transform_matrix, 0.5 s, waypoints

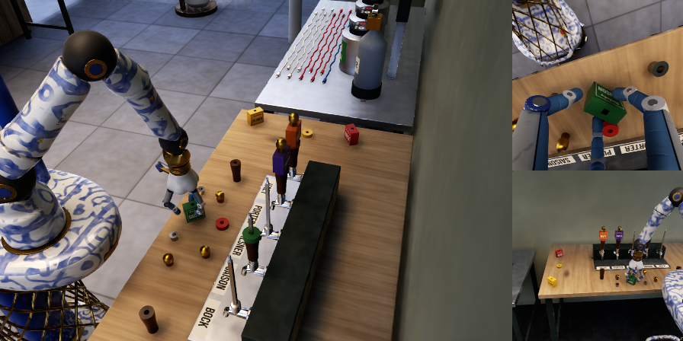R 306 290 50, 1 1 -100, 72 69 1, 51, tips 0 -34 146, 29 17 147, -29 16 146. Base. Camera 816 -451 941, -28 70 -66, 94 33 -4
matrix: -0.692 0.722 0.007 0.306 0.722 0.692 0.011 0.290 0.003 0.012 -1.000 0.050; gripper: 0.051; thumb: 0.000 -0.034 0.146; index: 0.029 0.017 0.147; middle: -0.029 0.016 0.146
base: 0.000 0.000 0.000

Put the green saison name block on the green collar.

matrix: -0.692 0.722 0.007 0.306 0.722 0.692 0.011 0.290 0.003 0.012 -1.000 0.051; gripper: 0.035; thumb: 0.000 -0.026 0.146; index: 0.020 0.011 0.147; middle: -0.022 0.013 0.146
